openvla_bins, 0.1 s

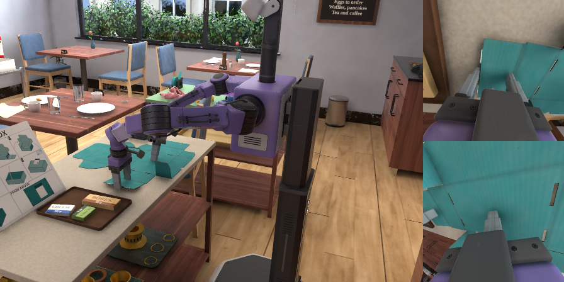R -266 81 1723, -17 98 -3, 30 8 95, 0. L -357 162 1490, -1 90 44, 34 -41 85, 60. Base. Camera 722, 3 -93 -36

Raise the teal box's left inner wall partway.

128 128 128 128 128 128 0 129 121 129 128 128 128 164 128 128 128
